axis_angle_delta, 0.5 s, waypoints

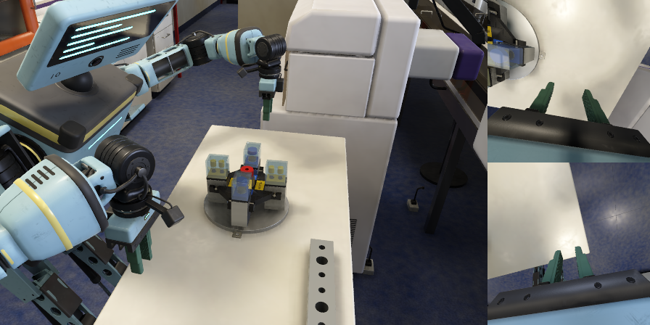R 382 -315 194, 0 0 -100, -6 -100 0, 25. L 517 375 196, 0 0 -100, -1 100 0, 55. Base. Camera 657 -808 727, -15 84 -52, 98 19 1

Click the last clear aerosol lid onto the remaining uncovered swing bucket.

done
